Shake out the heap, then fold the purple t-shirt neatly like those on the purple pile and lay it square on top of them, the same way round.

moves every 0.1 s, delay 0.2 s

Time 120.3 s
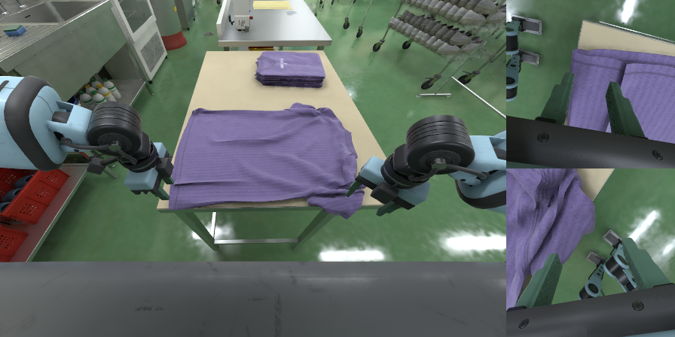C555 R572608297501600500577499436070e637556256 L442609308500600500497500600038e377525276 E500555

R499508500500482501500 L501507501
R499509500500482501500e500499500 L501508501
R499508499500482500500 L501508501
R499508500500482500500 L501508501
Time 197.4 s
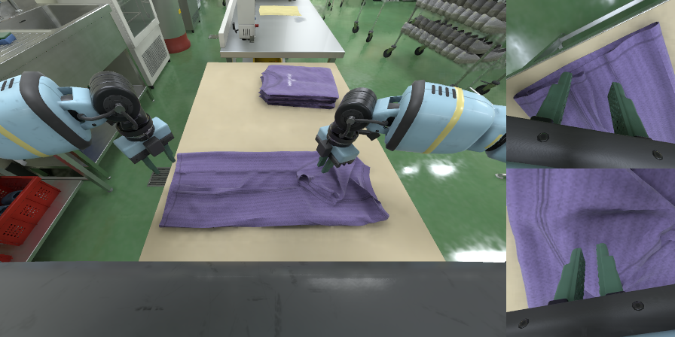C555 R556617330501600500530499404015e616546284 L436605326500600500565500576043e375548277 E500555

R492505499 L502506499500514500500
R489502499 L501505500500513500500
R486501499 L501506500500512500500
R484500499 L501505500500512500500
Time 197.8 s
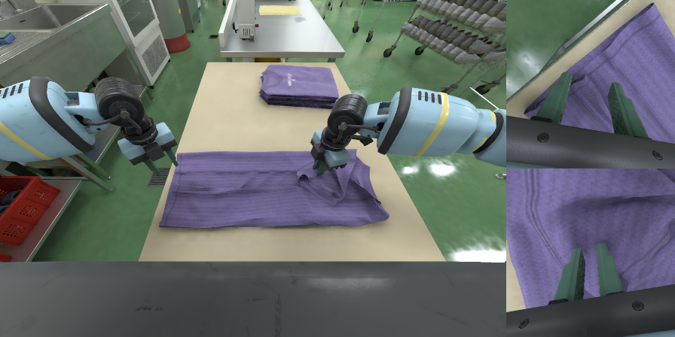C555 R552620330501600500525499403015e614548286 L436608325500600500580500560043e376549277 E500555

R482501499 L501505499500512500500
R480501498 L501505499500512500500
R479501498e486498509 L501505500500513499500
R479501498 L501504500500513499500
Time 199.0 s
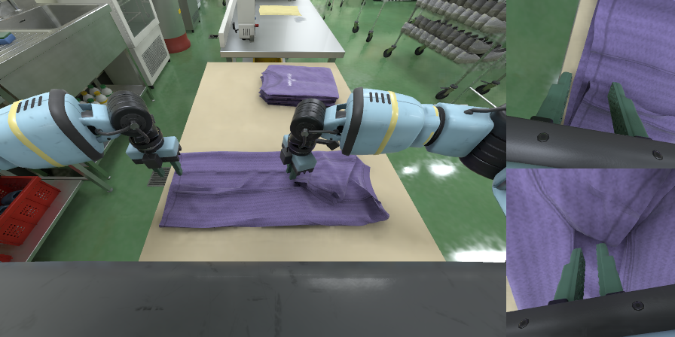C555 R531620327501600500526500403016e599549295 L437614325500600500600500507043e377551278 E500555

R509485493500484500500 L500506500
R513479491500484500500 L500506500
R518473490500484500500 L500506500500501500500
R522468489500484500500 L500506500
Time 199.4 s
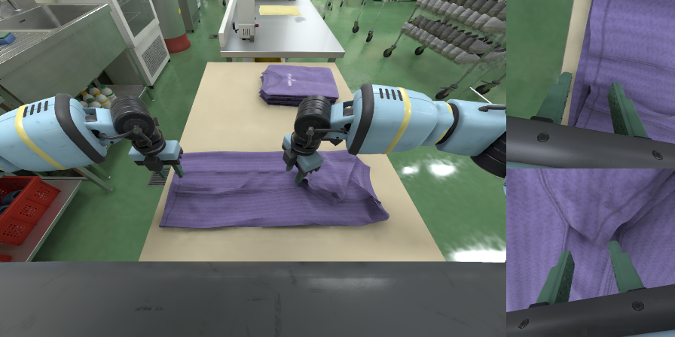C555 R533615324501600500544500410040e601547294 L437617325500600500600500502043e377553278 E500555

R525463488500484500500e526480483 L500506500
R528461487499484500500e526478480 L501507500500501500500e500499501
R531459486499484500500 L500507500
R530461487500485500500 L500505500500501500500
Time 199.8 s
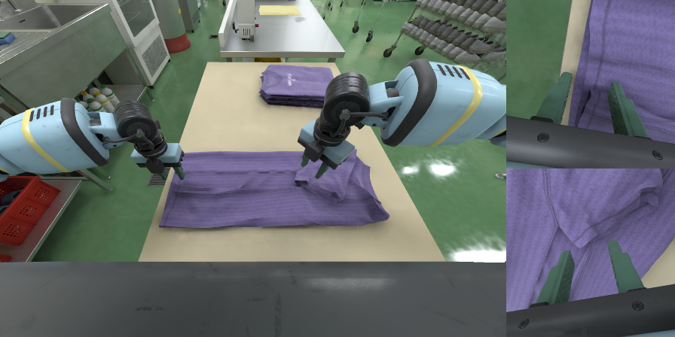C555 R543600319500600501564500423040e611540288 L437620325500600500600500501043e377554278 E500555

R519476491500491500500 L500504500
R506492497
hold
R500500501 L500500500
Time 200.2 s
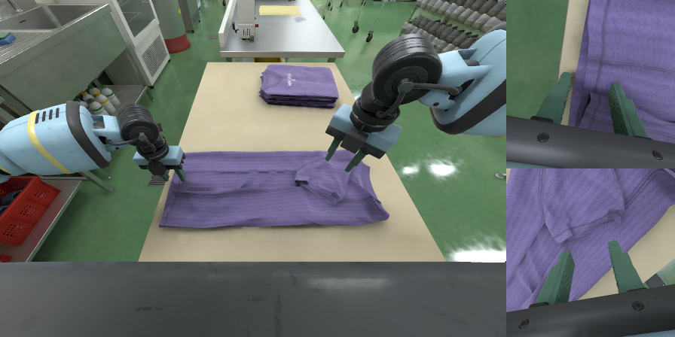C555 R552587314500600501576501435040e621533279 L437622325500600500600500499043e377554278 E500555

hold
L500504501
L500508502
L500509502
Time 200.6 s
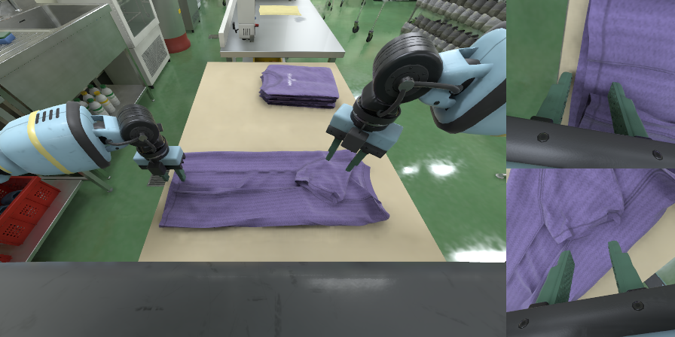C555 R553587314500600500576500435040e621533279 L437622325500600500600500499043e377554278 E500555

L500507501
L500505500
L500504500
hold
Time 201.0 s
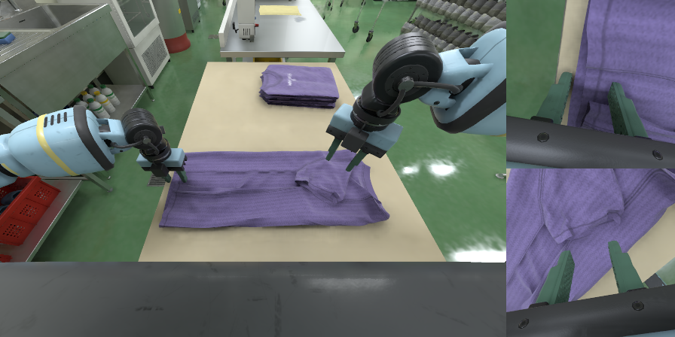C555 R553587314500600500576500435040e621533279 L437625326500600500600500499042e378555279 E500555

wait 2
L500501500500500500494
L500502500
L500504500
hold
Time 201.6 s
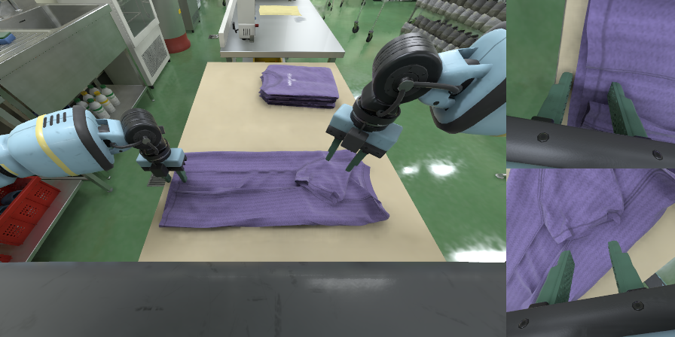C555 R553587314500600500576500435040e621533279 L437625326501600500600499499037e378555278 E500555

hold
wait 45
L499503500500500501490
L499503500500500501490
hold
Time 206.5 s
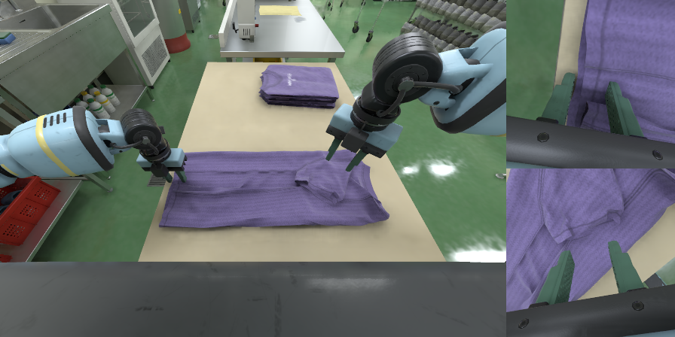C555 R553587314500600500576500435040e621533279 L437625326501600500600499499036e378555278 E500555

hold
L498503499499499501493
hold
L498503500500500501500
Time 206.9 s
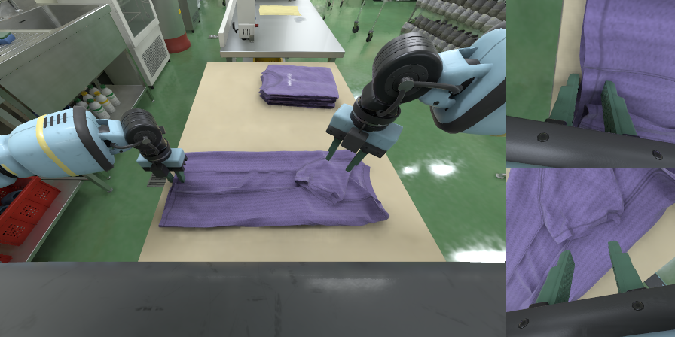C555 R553587314500600500576500435040e621533279 L438625326501600500600499499027e378555278 E500555

hold
L498503500500500501492
hold
hold
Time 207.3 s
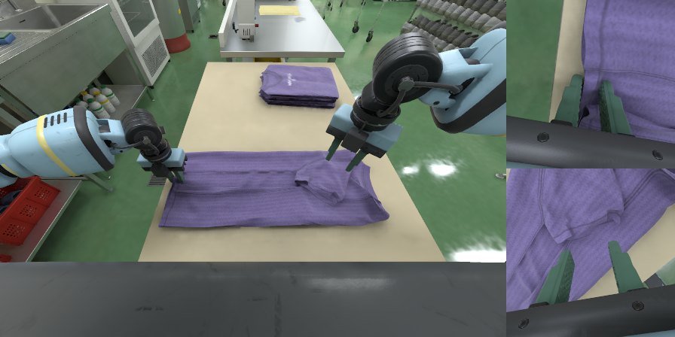C555 R553587314500600500576500435040e621533279 L438625326501600500600499499020e378555279 E500555

hold
L498503499499500501493
L498503499499500501493
L497503500
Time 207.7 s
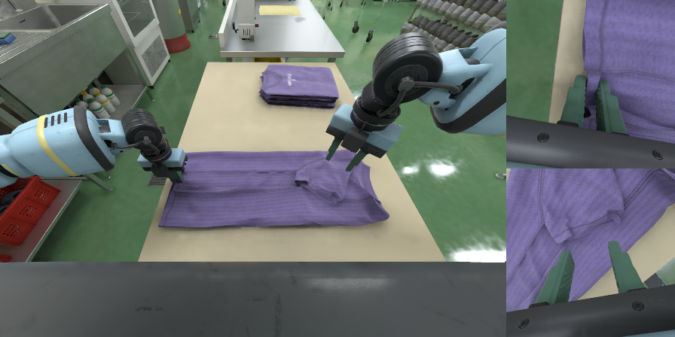C555 R553587314500600500576500435040e621533279 L438625326501600500600499499007e378555279 E500555

hold
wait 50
L496501500
L496499500
L496497500
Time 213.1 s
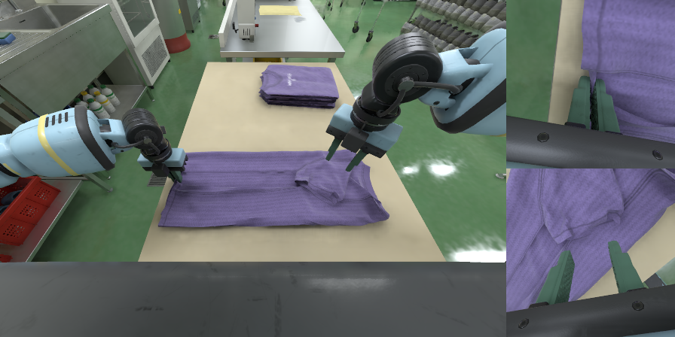C555 R553587314500600500576500435040e621533279 L438625326501600500600499499004e378555279 E500555

L496496500
L496498500
L496499500
L495500500
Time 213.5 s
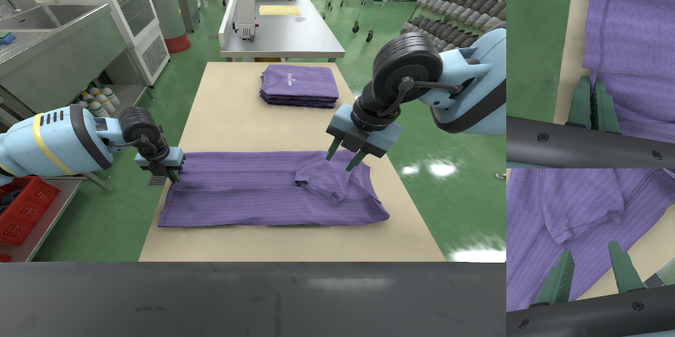C555 R553587314500600500576500435040e621533279 L436624326500600499600500499004e377555278 E500555

L493500500
L492500500
L491500500
L489500500
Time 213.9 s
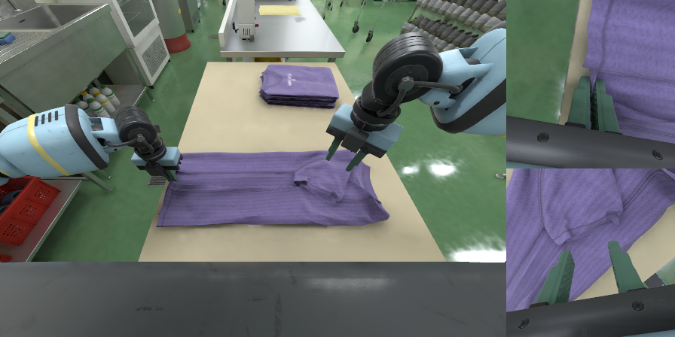C555 R553587314500600500576500435040e621533279 L434623326500600499600500499004e376554277 E500555

L488500500
L487500500
L486500499
L485500499
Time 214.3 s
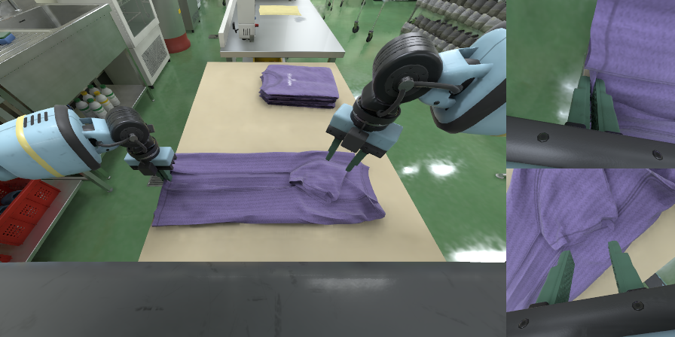C555 R553587314500600500576500435040e621533279 L429623326500600499600500499004e374554275 E500555

L484500500
L484500500
L484500500
L490500500
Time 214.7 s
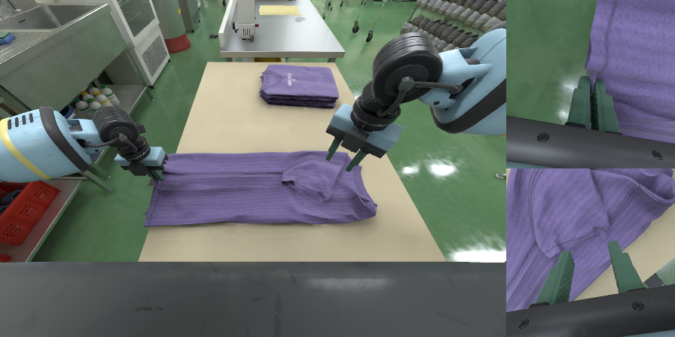C555 R553587314500600500576500435040e621533279 L423623325500600499600500499004e371554271 E500555

L496500500
hold
hold
hold
hold
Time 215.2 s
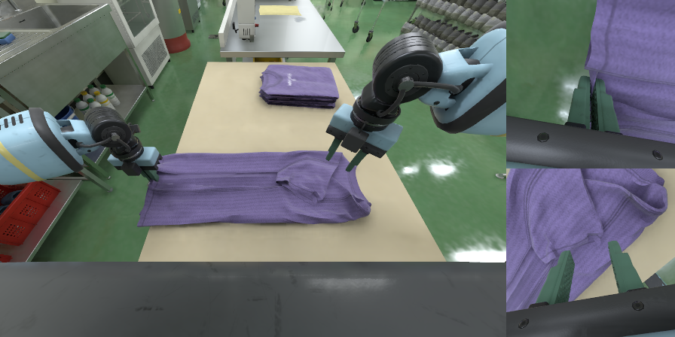C555 R553587314500600500576500435040e621533279 L419623325500600499600500499004e369553269 E500555

hold
L499500500501500500518
L498500500
L497500500
L496500500
L495500501
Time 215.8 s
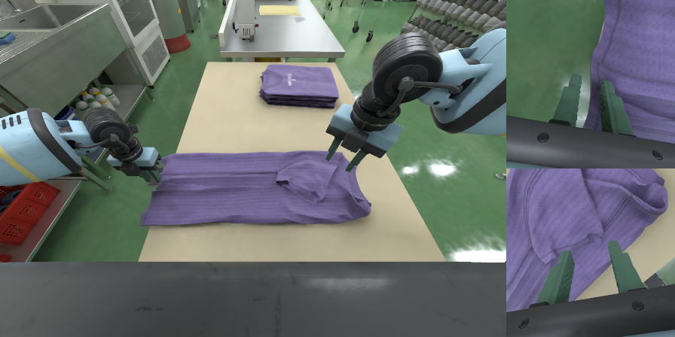C555 R553587314500600500576500435040e621533279 L419623325500600500600500499022e369553268 E500555

L494499501500499500518
L491498500
L488497500
L487496500
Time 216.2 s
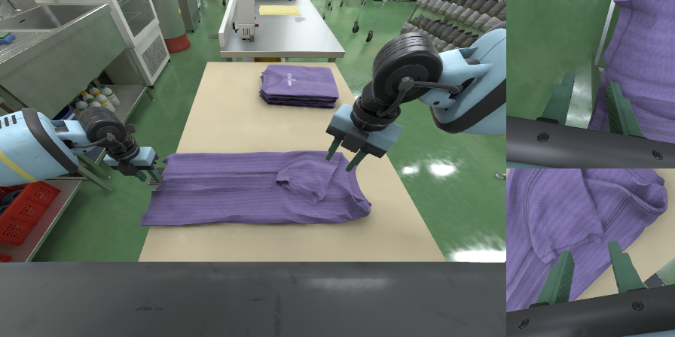C555 R553587314500600500576500435040e621533279 L416623326500600500600500500040e368553267 E500555

L489494500
L494488498
L500481496e497489497
L504473494
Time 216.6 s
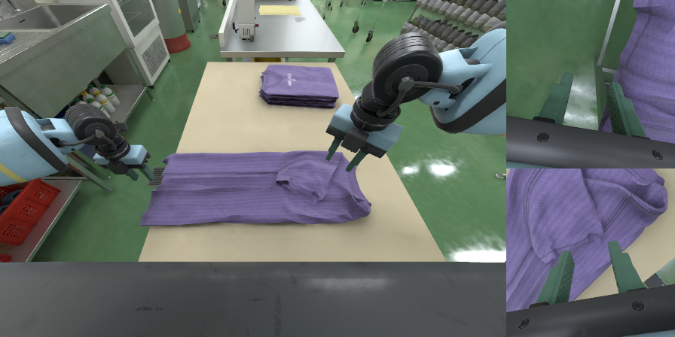C555 R553587314500600500576500435040e621533279 L411621325500600500600500500040e366552264 E500555

L505468494
L507468494
L509469494
L511472494500498500500
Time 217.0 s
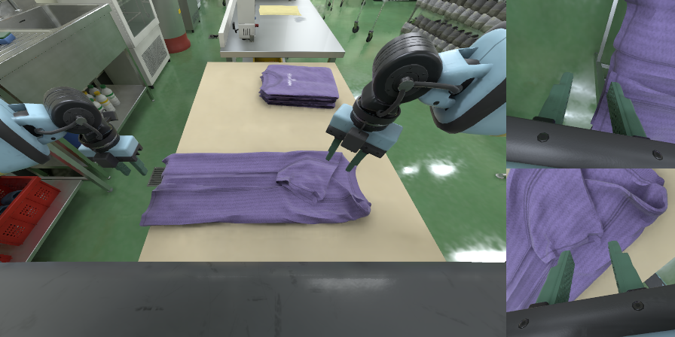C555 R553587314500600500576500435040e621533279 L413609323500600501600500500040e365547263 E500555

L514475494500496500500
L518478493499495500500
L522479493500494500500
L525481491500494501500
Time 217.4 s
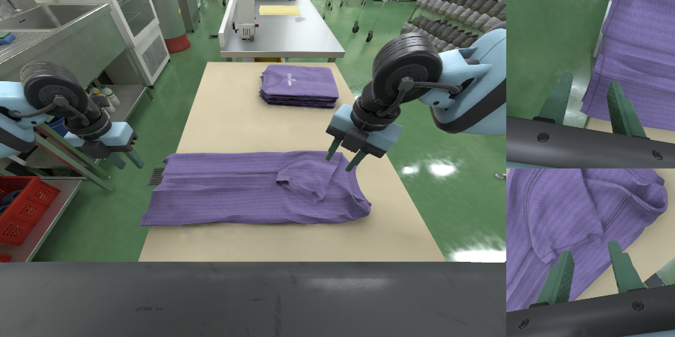C555 R553587314500600500576500435040e621533279 L419597321500600501600500504040e365544264 E500555

L528481490500494501500
L532482490499494500500e512490517
L531485491500495500500e513490517
L520491494500497500500
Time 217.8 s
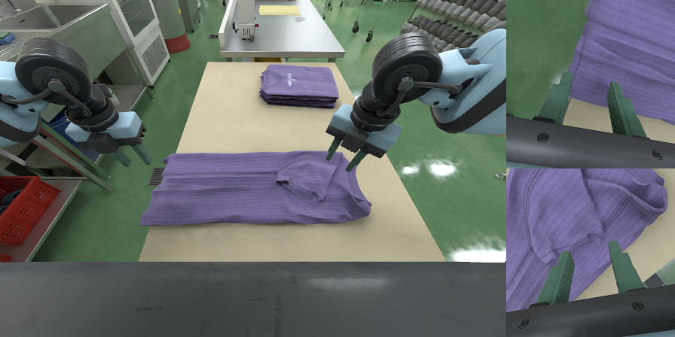C555 R553587314500600500576500435040e621533279 L430588317500600501599500514040e369541269 E500555

hold
hold
hold
hold
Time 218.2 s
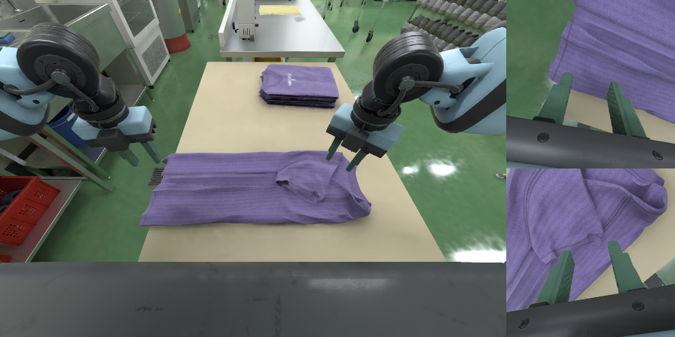C555 R553587314500600500576500435040e621533279 L437584314500600501598500517040e372538274 E500555

hold
B500499500
B499496499
B497491497
B496485495
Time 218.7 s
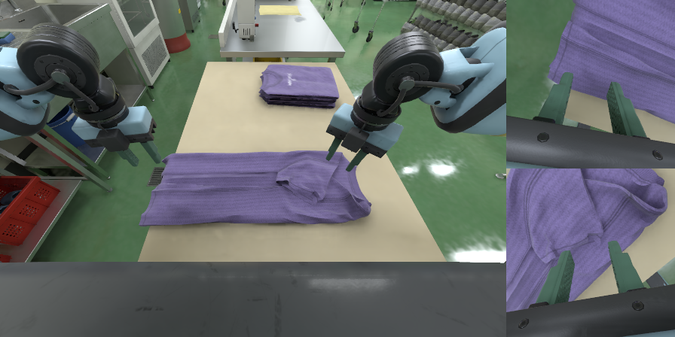C555 R553587314500600500576500435040e621533279 L437584314500600501598500517040e372538273 E500555

B494480493
B493476492
B492473491
B491470490
